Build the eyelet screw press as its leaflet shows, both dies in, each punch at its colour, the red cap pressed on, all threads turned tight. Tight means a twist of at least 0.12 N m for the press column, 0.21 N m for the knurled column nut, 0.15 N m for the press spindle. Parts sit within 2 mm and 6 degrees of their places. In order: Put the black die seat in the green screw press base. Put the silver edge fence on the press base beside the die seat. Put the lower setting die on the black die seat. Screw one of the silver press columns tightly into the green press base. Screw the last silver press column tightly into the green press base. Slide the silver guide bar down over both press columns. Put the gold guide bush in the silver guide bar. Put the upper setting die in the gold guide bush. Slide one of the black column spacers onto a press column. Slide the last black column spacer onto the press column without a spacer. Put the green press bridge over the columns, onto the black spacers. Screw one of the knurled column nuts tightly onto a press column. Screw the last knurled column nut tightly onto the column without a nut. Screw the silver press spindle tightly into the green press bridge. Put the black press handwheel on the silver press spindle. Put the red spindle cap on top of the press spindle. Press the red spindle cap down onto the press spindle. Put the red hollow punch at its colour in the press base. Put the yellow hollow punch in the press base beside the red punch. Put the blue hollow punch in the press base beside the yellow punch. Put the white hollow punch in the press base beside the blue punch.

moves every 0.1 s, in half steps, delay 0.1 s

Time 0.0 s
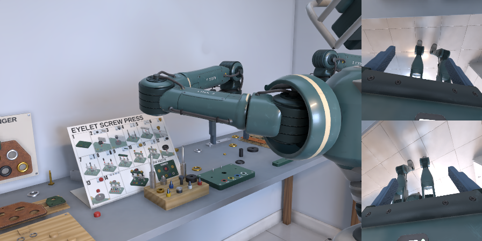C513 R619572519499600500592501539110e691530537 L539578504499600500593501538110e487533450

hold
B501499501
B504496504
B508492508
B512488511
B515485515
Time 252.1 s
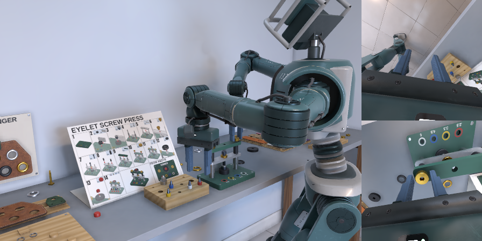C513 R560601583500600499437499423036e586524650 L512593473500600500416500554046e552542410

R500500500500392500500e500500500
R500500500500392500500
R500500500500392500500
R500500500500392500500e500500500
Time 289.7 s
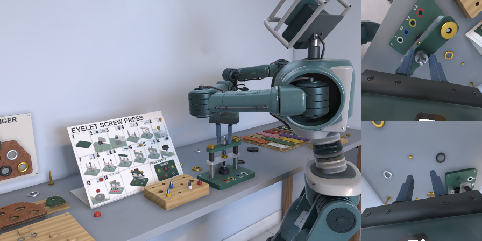C513 R561593634500600500564500423037e630536663 L544601573499600500401499510034e519547503

L500500500500392500500
L500500500501392499500
L500500500501390499500
L500500500500390500500
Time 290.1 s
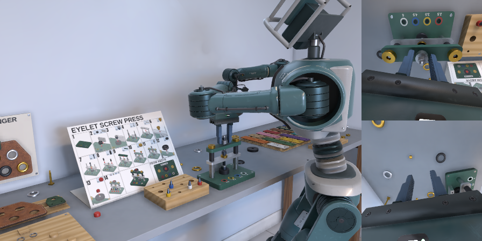C513 R561593633500600500564500423037e630536663 L544601573500600500418500443034e519549502

L500500500500390500500
L500500500500392500500
L500500500500392500500
L500500500500392500500
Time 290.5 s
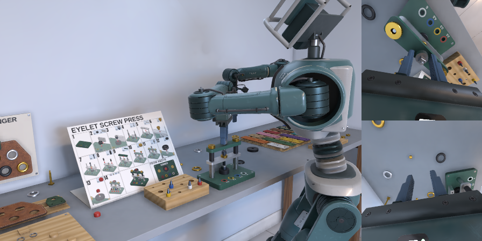C513 R561593633500600500564500423037e630536663 L544601573499600500497500400034e519550503

L500500500500390500500
L500500500500390500500
L500500500501400499500
L500500500501438499500
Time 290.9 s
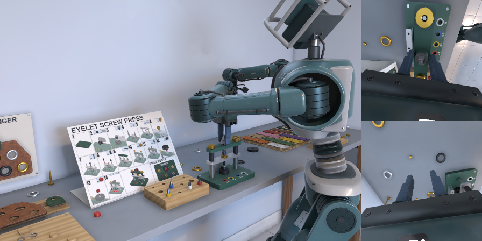C513 R561593633500600500564500423037e630536663 L544601573499600500563500422034e519551503

L500500500500478500500
hold
hold
L500500500500500500466
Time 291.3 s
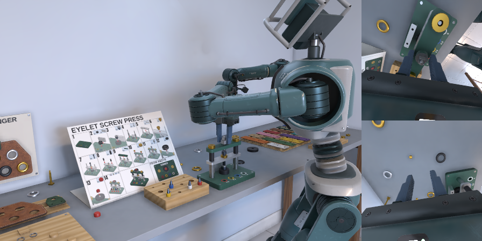C513 R561593633500600500564500423037e630536663 L544601573499600500576501435034e519552503

hold
hold
hold
L500500500500508500500
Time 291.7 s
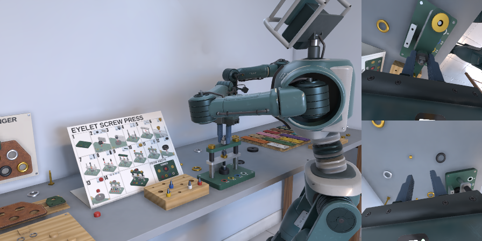C513 R561593633500600500564500423037e630536663 L544601573499600500576501436025e519552503

L500500500500546500500
L500500500500586500500
L500500500499604501500
L500500500499610501500
